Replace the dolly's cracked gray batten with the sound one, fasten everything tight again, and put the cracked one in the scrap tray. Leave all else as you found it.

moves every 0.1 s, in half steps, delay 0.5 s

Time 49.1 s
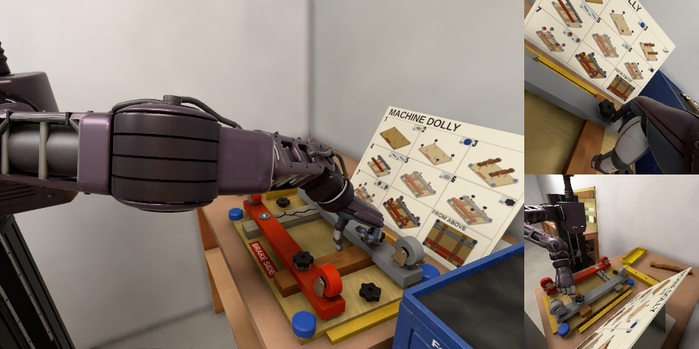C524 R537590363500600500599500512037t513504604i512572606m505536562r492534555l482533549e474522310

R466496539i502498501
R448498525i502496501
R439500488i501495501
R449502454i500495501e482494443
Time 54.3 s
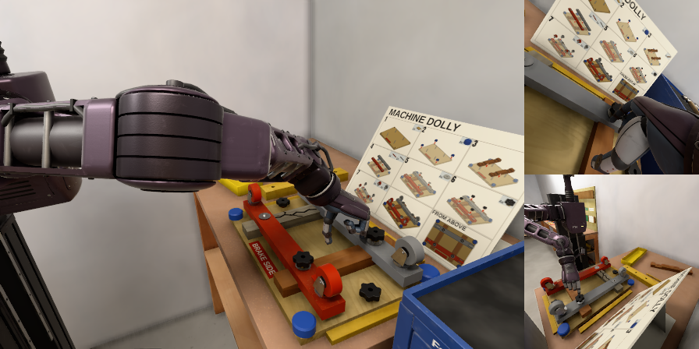C524 R533589366501600500599499513036t513504604i514569606m505536562r492534555l482533549e475519312

R434496459i502494502
R487498425
R538500429i498497500
R569500485
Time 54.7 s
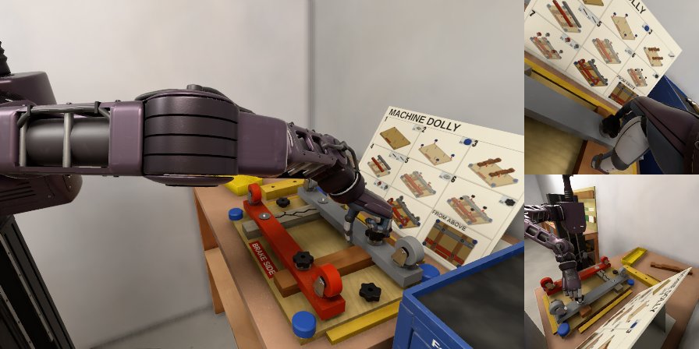C524 R541590372500600500599500511041t513504604i510580604m505536562r492534555l482533549e477520319

R564502541i498507499
R515500576e521502565
R461498576i502504500e510490535
R429496522i503498501e494488481
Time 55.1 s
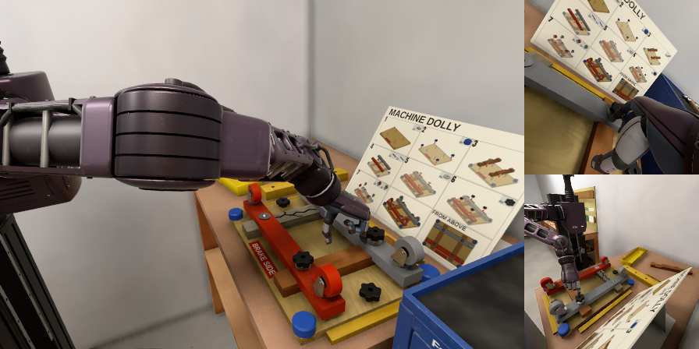C524 R533589366500600501599500512037t513504604i515570606m505536562r492534555l482533549e475518312

R434496459i501495501e479490437
R487498425e481498441
R540502432e488502470
R568500488e512506530
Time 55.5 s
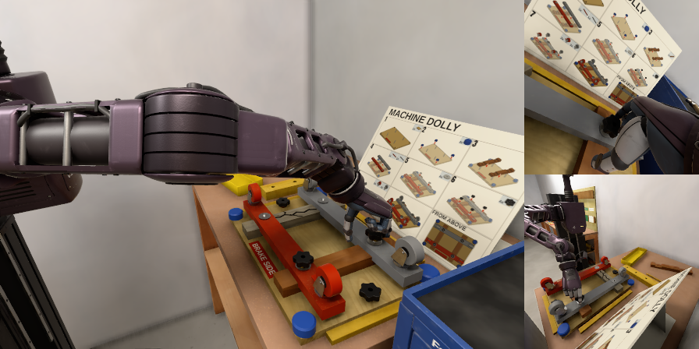C524 R541589372500600500599500511041t513504604i510580604m505536562r492534555l482533549e477520319

R563500544
R511498577
R459498570
R431496515
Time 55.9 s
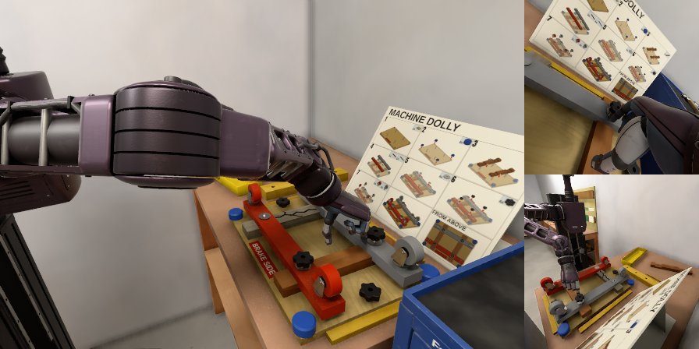C524 R532589368500600500599500512038t513504604i513573606m505536562r492534555l482533549e475518312

R438496458i500496500
R486498428i500499500e478492440
R539500435
R568500488
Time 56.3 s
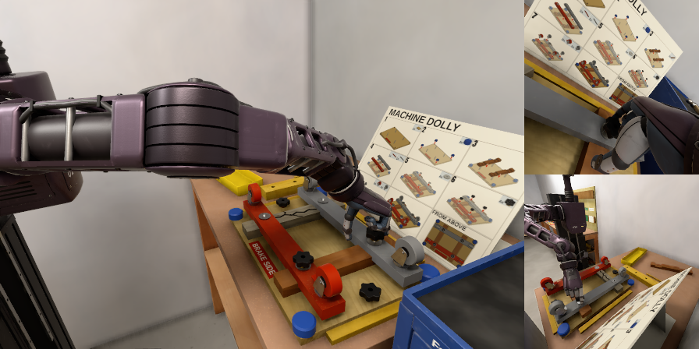C524 R541589372499600500599500512041t513504604i513578605m505536562r492534555l482533549e477519320

R572500540i500504500
R551496553
R531492535
R514490509i500499500
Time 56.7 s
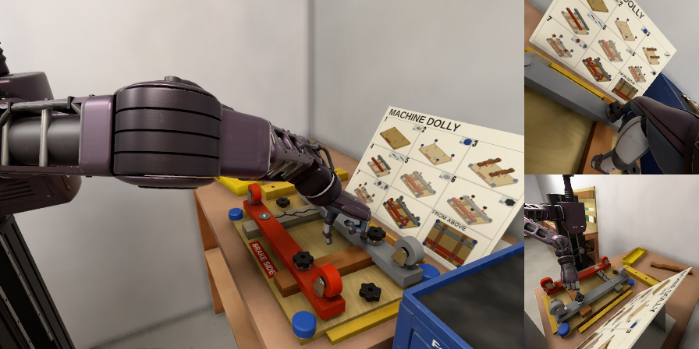C524 R533589366500600500599500512037t513504604i513571606m505536562r492534555l482533549e475518312

R504494500
hold
hold
hold
